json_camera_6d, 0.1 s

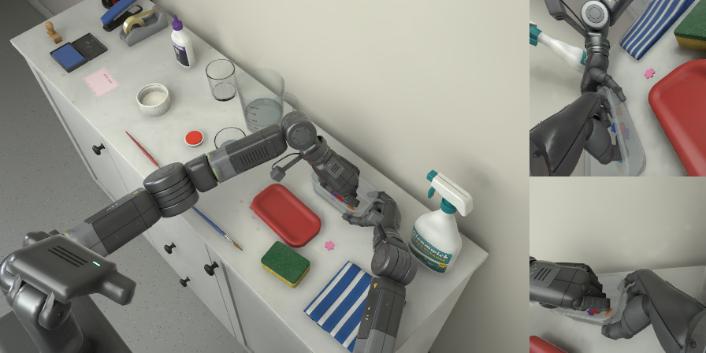R 225 68 1267, -54 -19 82, 74 -58 35, 49, tips 15 2 124, 16 87 125, 6 45 63, -10 43 56, -22 42 50. L 181 49 1292, 21 44 88, -74 -52 43, 18, tips 16 -24 107, 17 -69 108, 6 -44 74, -10 -41 63, -21 -38 58. Camera 1966, -7 -58 -81
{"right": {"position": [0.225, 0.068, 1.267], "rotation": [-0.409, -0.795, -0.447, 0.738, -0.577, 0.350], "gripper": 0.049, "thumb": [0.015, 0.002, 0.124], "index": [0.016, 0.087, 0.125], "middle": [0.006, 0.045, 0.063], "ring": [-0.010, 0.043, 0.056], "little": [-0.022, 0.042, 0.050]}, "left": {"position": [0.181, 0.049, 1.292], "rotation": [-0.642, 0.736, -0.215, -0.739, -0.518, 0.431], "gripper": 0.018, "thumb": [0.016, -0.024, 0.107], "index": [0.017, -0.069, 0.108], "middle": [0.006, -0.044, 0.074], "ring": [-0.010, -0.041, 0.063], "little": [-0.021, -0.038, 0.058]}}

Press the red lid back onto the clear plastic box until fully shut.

{"right": {"position": [0.226, 0.070, 1.269], "rotation": [-0.409, -0.798, -0.443, 0.739, -0.574, 0.352], "gripper": 0.034, "thumb": [0.015, 0.025, 0.124], "index": [0.017, 0.065, 0.124], "middle": [0.007, 0.044, 0.063], "ring": [-0.010, 0.043, 0.056], "little": [-0.021, 0.041, 0.051]}, "left": {"position": [0.173, 0.034, 1.262], "rotation": [-0.642, 0.736, -0.214, -0.739, -0.519, 0.431], "gripper": 0.018, "thumb": [0.016, -0.024, 0.107], "index": [0.017, -0.070, 0.108], "middle": [0.006, -0.044, 0.073], "ring": [-0.010, -0.041, 0.065], "little": [-0.021, -0.038, 0.059]}}
